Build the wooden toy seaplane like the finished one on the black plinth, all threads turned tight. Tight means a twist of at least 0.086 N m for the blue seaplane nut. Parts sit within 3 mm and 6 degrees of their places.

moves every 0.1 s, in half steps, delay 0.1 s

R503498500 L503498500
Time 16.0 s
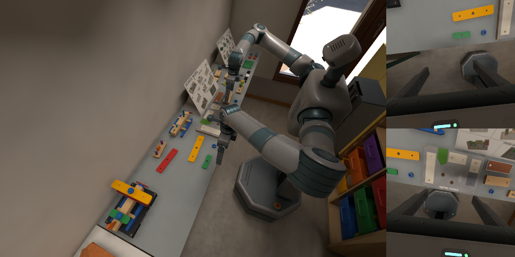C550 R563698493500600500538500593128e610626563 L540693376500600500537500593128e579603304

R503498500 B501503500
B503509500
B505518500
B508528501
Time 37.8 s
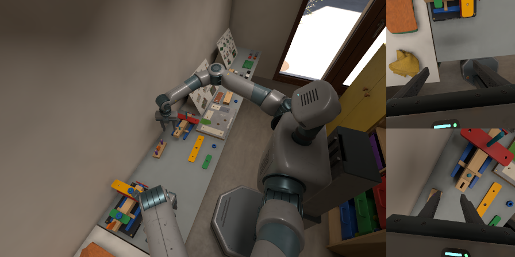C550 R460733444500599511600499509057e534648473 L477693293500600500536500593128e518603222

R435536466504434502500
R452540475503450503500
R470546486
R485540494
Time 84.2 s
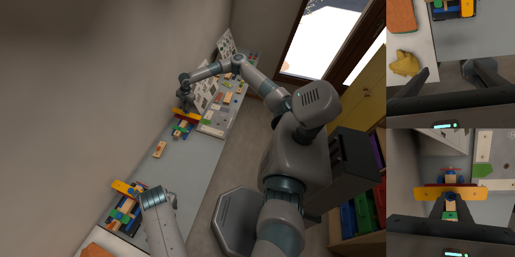C550 R491731488500600500571500430029e573646504 L478693294500600500536500593128e518603222

R501502502502640499500
R503502500500640500500e495494497
R503502500500640500500
R503502500500640500500
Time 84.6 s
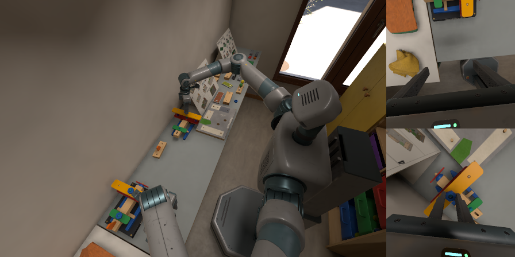C550 R491731488500600500501500400029e572645504 L478693294500600500536500593128e518603222

R503502500500642500500
R503502500500642500500e495494497
R503502500500640500500
R503502500500640500500
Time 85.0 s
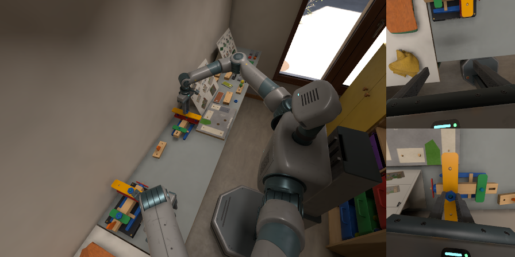C550 R491731488500600500429500429029e572644504 L478693294500600500536500593128e518603222

R503502500500640500500
R503502500500640500500e493488495
R503502500500640500500
R503502500500640500500
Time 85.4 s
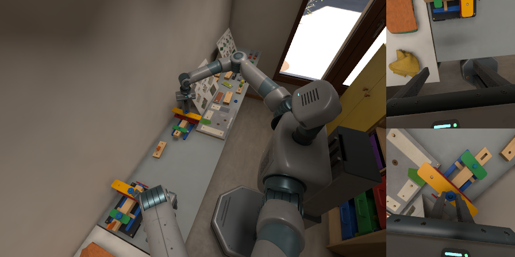C550 R491731488500600500400500500029e572642504 L478693294500600500536500593128e518603222

R503502500500640500500
R503502500500632500500
R503502500500596500500
R503502500500554500500
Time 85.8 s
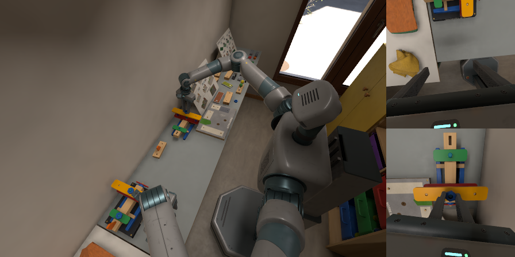C550 R491731488500600500425500566029e572641504 L478693294500600500536500593128e518603222

hold
hold
hold
hold
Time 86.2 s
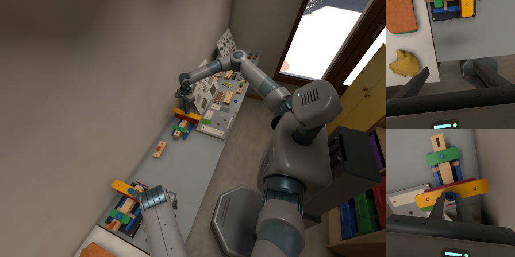C550 R491731488500600500432500573029e572641504 L478693294500600500536500593128e518603222

R503498500
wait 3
R503498500500500500512
hold
hold
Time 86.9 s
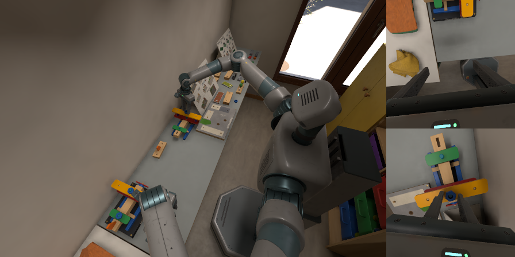C550 R491731489500600500432500573041e572641504 L478693294500600500536500593128e518603222

hold
R502500499500486500500
R502500499500454500500
R502500499500418500500
R502500499500386500500
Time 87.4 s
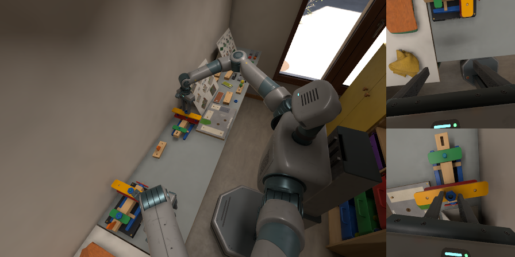C550 R491731488500600500418500558041e572642504 L478693294500600500536500593128e518603222

R502500499500366500500
R503500500500354500500e497510500
R503498500500350500500
R503496500500350500500
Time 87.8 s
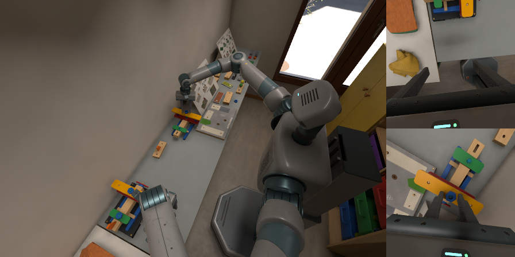C550 R491732488500600500401500483041e572643504 L478693294500600500536500593128e518603222

R502498499500350500500
R502498499500350500500e493508498
R502498499498350501500
R502498499500350500500
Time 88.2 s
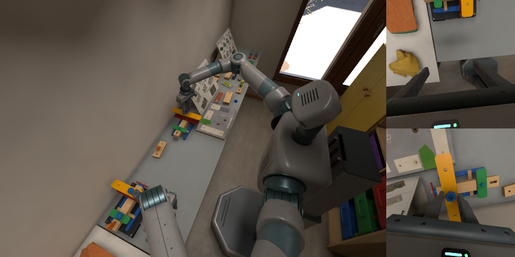C550 R491732488500600500447500415041e572645504 L478693294500600500536500593128e518603222

R503498500500350500500
R503498500500348500500e493506498
R501498502500348500500
R502498499500350500500
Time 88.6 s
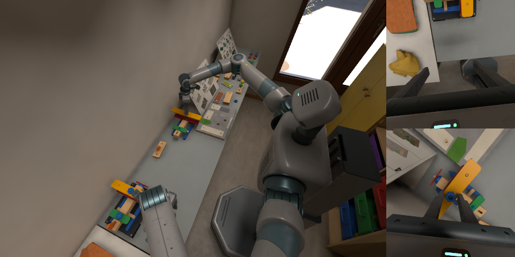C550 R491731488500600500529500404041e573646505 L478693294500600500536500593128e518603222

R502498499500350500500
R502498499500350500500e496504498
R502498499500350500500
R502498499500350500500
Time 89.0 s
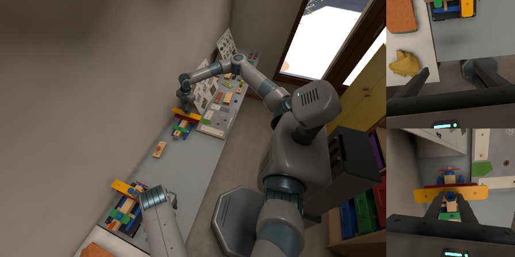C550 R491731488500600501591500459041e573647505 L478693294500600500536500593128e518603222

R502498499500350500500
R503498500500350500500
R503498500500348500500e493506498
R503498500500348500500
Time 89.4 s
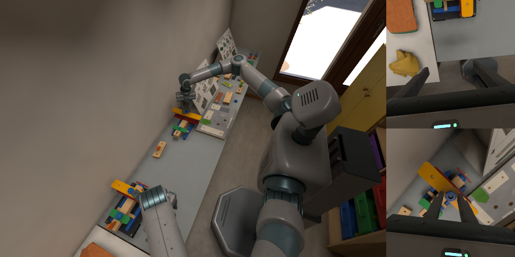C550 R491731488499600500591500542041e573648505 L478693294500600500536500593128e518603222

R502498499500350500500
R502498499500364500500
R503498500500406500500
hold
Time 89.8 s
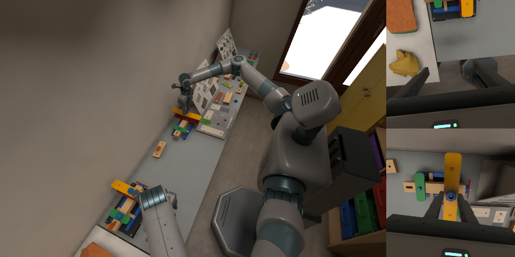C550 R491731488500600500537500593041e574649505 L478693294500600500536500593128e518603222

hold
hold
hold
R502498499500500500460
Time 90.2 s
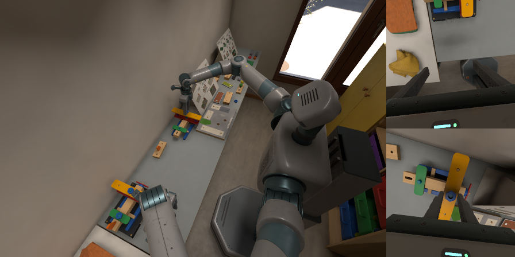C550 R491731488500600500530500595041e574649505 L478693294500600500536500593128e518603222

hold
hold
hold
hold
R500498500500524500500
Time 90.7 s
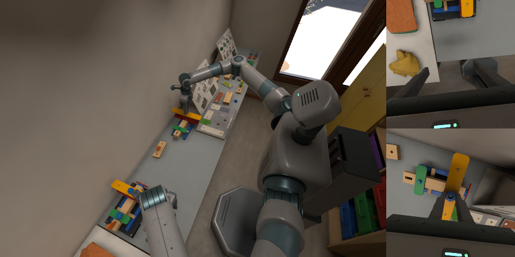C550 R491731488500600500530500595029e574649505 L478693294500600500536500593128e518603222

R500498500500560500500e495494497
R500498500500598500500
R502498499500626500500
R503498500500640500500
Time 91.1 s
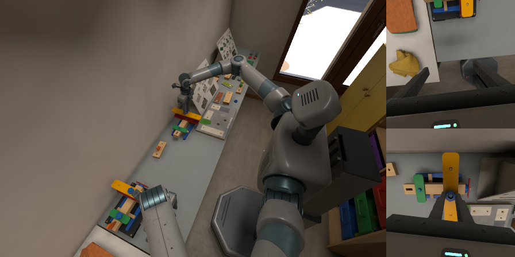C550 R491731488500600500568500573029e573648505 L478693294500600500536500593128e518603222

R503498500500646500500e492494496
R503498500500650500500
R503498500500650500500
R503498500500650500500
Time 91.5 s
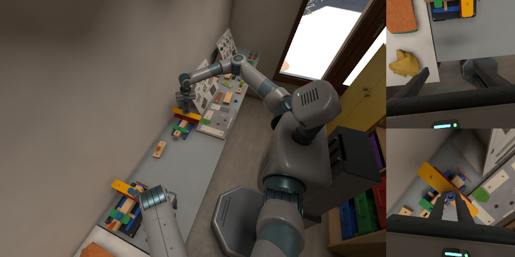C550 R491732488500600500600500498029e573648505 L478693294500600500536500593128e518603222

R503498500500650500500e490490495
R503498500500652500500
R504498499500652500500
R504498499500650500500
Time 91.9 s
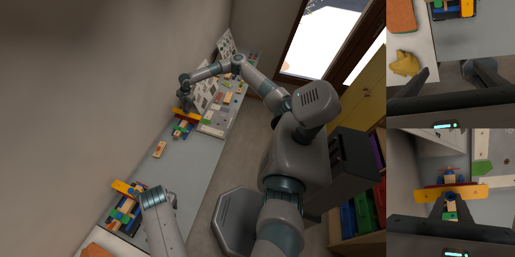C550 R491732488500600500564500424029e573646505 L478693294500600500536500593128e518603222

R504498499500650500500
R503498500500650500500e490492495
R502498499500650500500
R502498499500650500500
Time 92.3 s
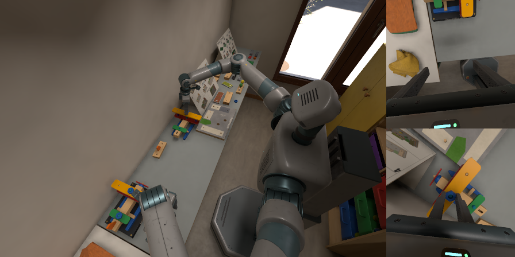C550 R491732488500600500485500401029e572645504 L478693294500600500536500593128e518603222

R502498499500650500500
R502498499500652500500
R502498499500652500500e490492495
R502498499500650500500
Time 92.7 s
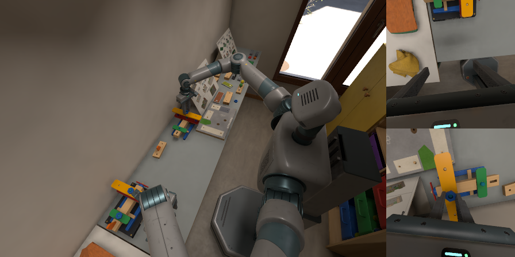C550 R491732489500600500416500446029e572644504 L478693294500600500536500593128e518603222

R502498499500650500500
R502498499500650500500
R502498499500650500500e493490495
R502498499500650500500
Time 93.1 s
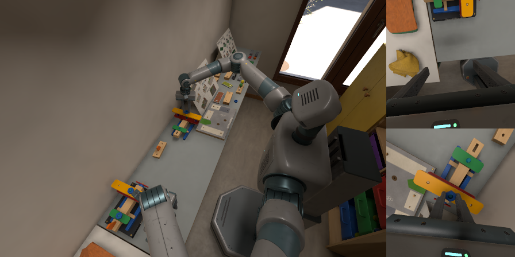C550 R491732488500600500404500528029e572643504 L478693294500600500536500593128e518603222

R502498499500622500500
R502498499500576500500
hold
hold
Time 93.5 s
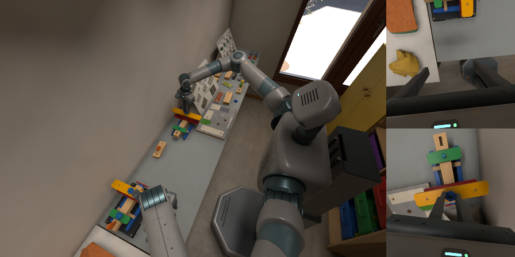C550 R491732488500600500431500572029e572642504 L478693294500600500536500593128e518603222

hold
hold
R502498499500500500512
hold
hold
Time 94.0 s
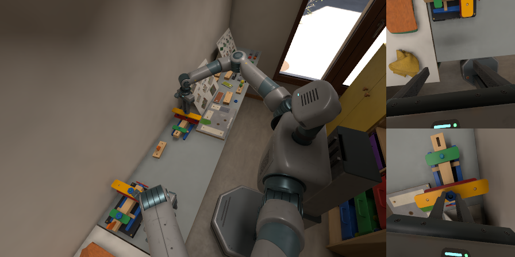C550 R491732488500600500432500573041e572642504 L478693294500600500536500593128e518603222

hold
R503498500500492500500
R503498500500462500500
R503498500500426500500
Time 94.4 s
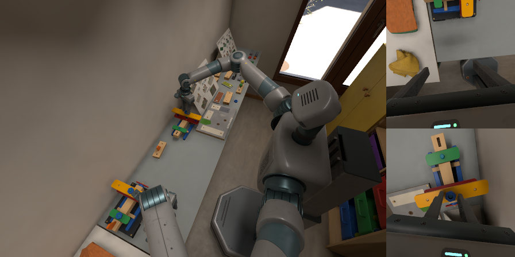C550 R491732488500600500428501569041e572642504 L478693294500600500536500593128e518603222

R503498500500390500500
R503500500498368501500e497508500
R503500500498356501500
R502498499498352501500
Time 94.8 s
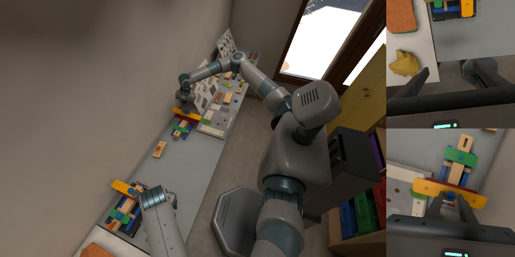C550 R491732488501600499400501509041e572643504 L478693294500600500536500593128e518603222

R502498499501350502500
R502498499501350502500
R503498500501350502500e497506500
R503498500500350500500
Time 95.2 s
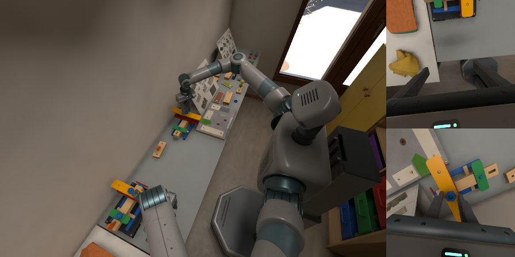C550 R491732488500600500427500431041e572645504 L478693294500600500536500593128e518603222

R503498500500350500500
R502498499500348500500
R500498500500348500500e496506498
R500498500500350500500
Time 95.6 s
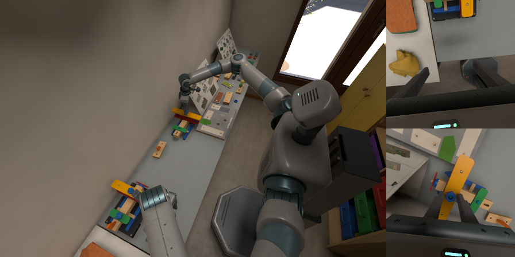C550 R491732488500600500504500400041e573646504 L478693294500600500536500593128e518603222

R503498500500350500500
R503498500500350500500
R503498500500350500500
R502498499500350500500e496504498
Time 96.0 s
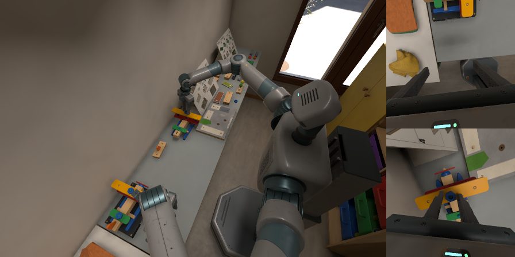C550 R491732488500600500578500437041e573647505 L478693294500600500536500593128e518603222

R502498499500350500500
R502498499500350500500
R502498499500348500500
R503498500500348500500e493506498
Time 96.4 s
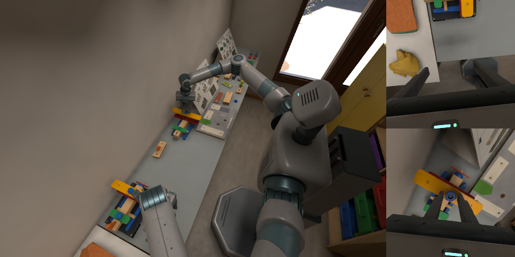C550 R491732488500600500599500517041e573648505 L478693294500600500536500593128e518603222

R503498500500350500500
R503498500500350500500
R503500500500358500500
R503500500500396500500
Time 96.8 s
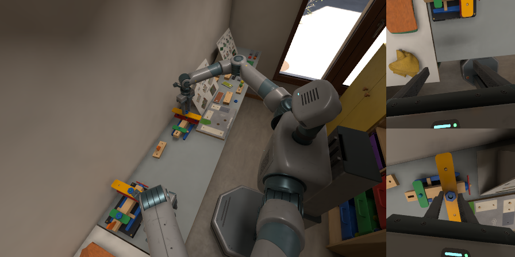C550 R491732488500600500553500585041e573649505 L478693294500600500536500593128e518603222

hold
hold
hold
R502496499500498500500
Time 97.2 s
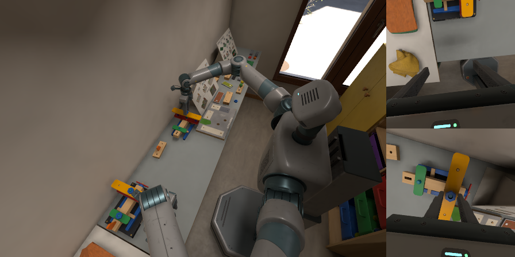C550 R491732488500600500530500595041e573650505 L478693294500600500536500593128e518603222

hold
hold
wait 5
R502498499500500500460
hold
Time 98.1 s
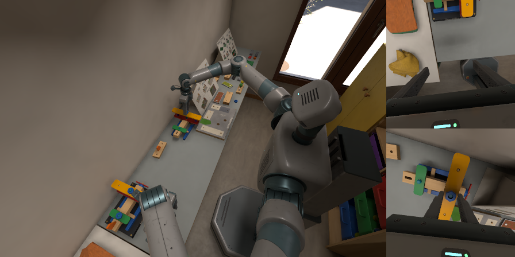C550 R491732488500600500530500596030e573649505 L478693294500600500536500593128e518603222

hold
hold
R502498499500520500500
R502498499500554500500e495494497
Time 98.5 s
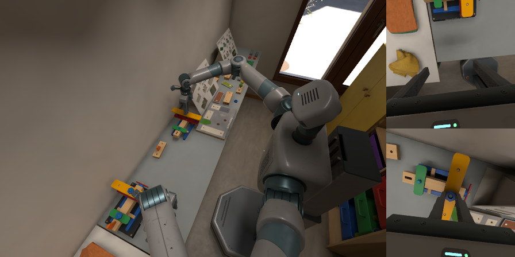C550 R491732488500600500532500595029e573649505 L478693294500600500536500593128e518603222

R502500499500590500500
R502500499500620500500
R503500500500638500500
R503500500500646500500e495492497
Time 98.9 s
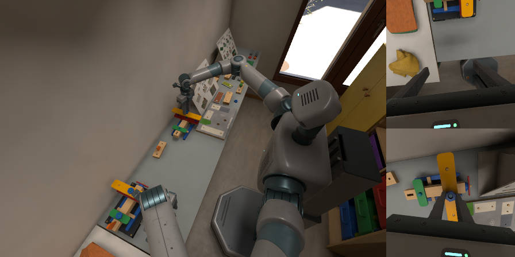C550 R491732488500600500579500561029e573649505 L478693294500600500536500593128e518603222

R503500500500648500500
R503500500500650500500
R503500500500650500500
R503500500500650500500
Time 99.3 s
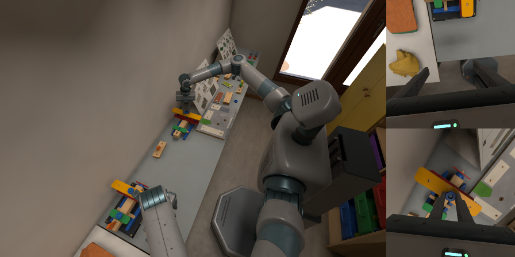C550 R491732488500600500598500481029e573647505 L478693294500600500536500593128e518603222

R503500500500650500500e495494497
R503500500500652500500
R504500499500652500500
R504500499500652500500
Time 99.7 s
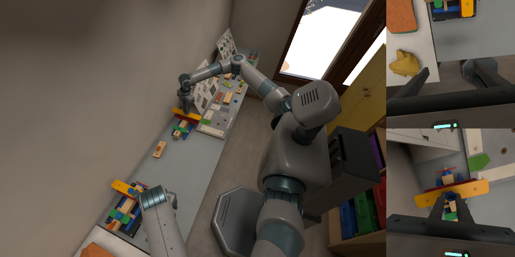C550 R491732488500600500551500414029e573647505 L478693294500600500536500593128e518603222

R504500499500650500500e495494497
R504500499500650500500
R503500500500650500500
R502500499500650500500
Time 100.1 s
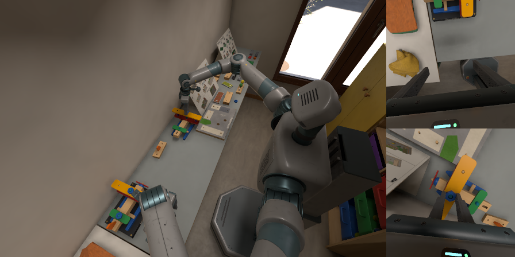C550 R491732488500600500468500405029e573646504 L478693294500600500536500593128e518603222

R502500499500650500500e490494495
R502500499500650500500
R502500499500652500500
R502500499500652500500e493488495
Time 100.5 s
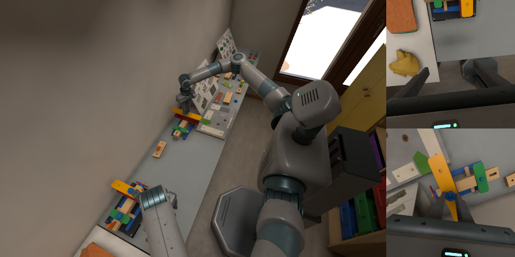C550 R491732488500600500408500461029e572644504 L478693294500600500536500593128e518603222

R502500499500650500500
R502500499500650500500
R502500499500650500500
R502498499500630500500
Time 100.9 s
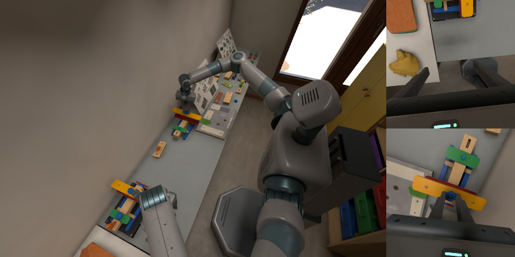C550 R491732488500600500410500544029e572643504 L478693294500600500536500593128e518603222

R502498499500586500500
hold
hold
hold
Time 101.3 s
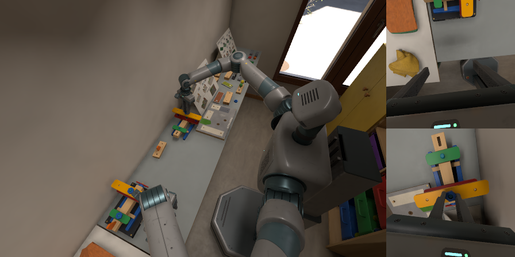C550 R491732488500600500432500573029e572642504 L478693294500600500536500593128e518603222

hold
R502498499500500500512
hold
hold
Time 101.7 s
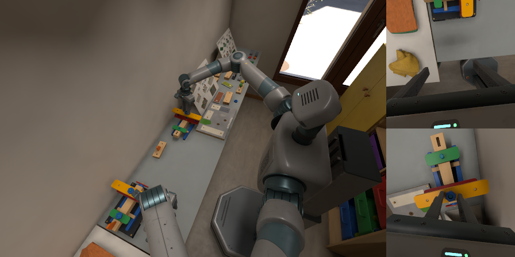C550 R491732488500600500432500574041e572642504 L478693294500600500536500593128e518603222

hold
R503498500500496500500
R503498500500468500500
R502498499500432500500
R502500499498396501500e496502498
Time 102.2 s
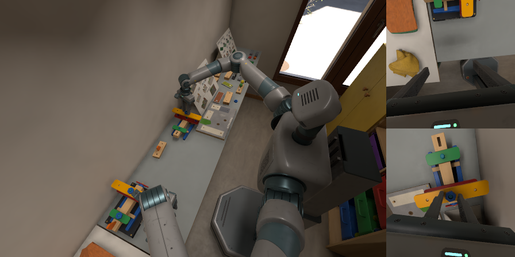C550 R491732488500600500426500567041e572643504 L478693294500600500536500593128e518603222

R501500502498372501500
R501498502500358500500
R503498500501352502500
R502498499501350502500
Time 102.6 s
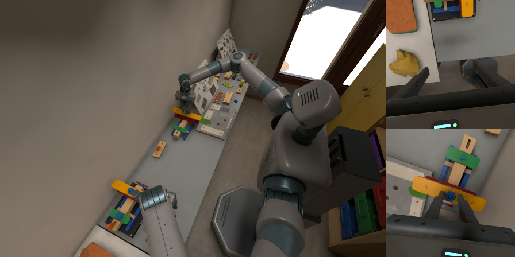C550 R491733488501600500400501503041e572644504 L478693294500600500536500593128e518603222

R503498500500350500500
R503498500500350500500e493508498
R503498500500350500500
R502498499500350500500
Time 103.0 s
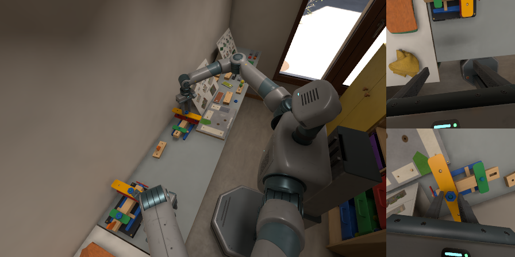C550 R491733488501600500432501427041e572645504 L478693294500600500536500593128e518603222

R502498499500348500500
R502498499500348500500e493508498
R503498500500350500500
R503498500500350500500
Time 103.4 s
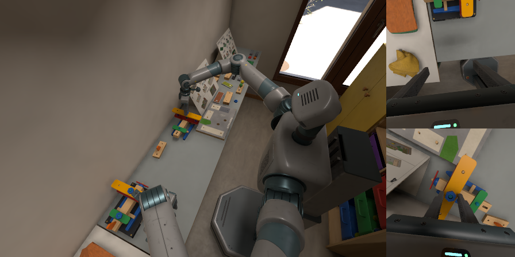C550 R491733488500600501511501401041e572646504 L478693294500600500536500593128e518603222

R503498500500350500500
R503498500499350498500e496506498
R500498500499350498500
R500498500500350500500
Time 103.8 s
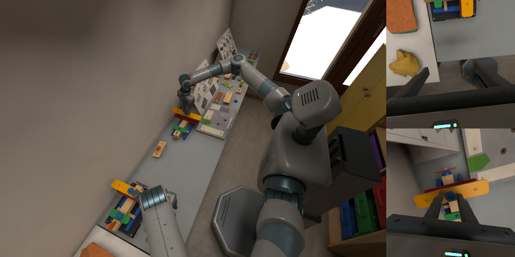C550 R491733488500600500582500442041e573647505 L478693294500600500536500593128e518603222

R502498499500348500500
R503498500500348500500e496502498
R503498500500350500500
R502498499500350500500
